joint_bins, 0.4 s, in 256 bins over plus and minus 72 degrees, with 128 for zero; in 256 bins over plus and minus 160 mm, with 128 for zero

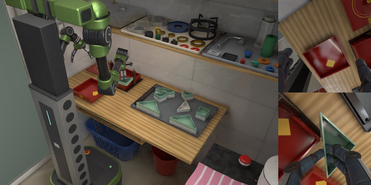R joints -22 3 103 13 -80 151, 472 -54 117, -10 -16 -98, -62 -76 19, 0, tips 0 -8 144, 12 6 146, -12 6 146. L joints 19 -14 143 32 -100 139, 361 256 251, 0 0 -100, 81 -58 0, 126, tips 0 75 145, 12 -74 147, -12 -74 147. Torso joints 723. Base. Camera -796 -1097 1183, 66 47 -59, 57 -82 -1

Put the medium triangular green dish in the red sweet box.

124 144 102 123 141 137 0 128 128 128 128 128 128 128 128 128 128 128 128 128 128 128 255 128 128 128 128 128 128 128 128 128 128 128 128 128
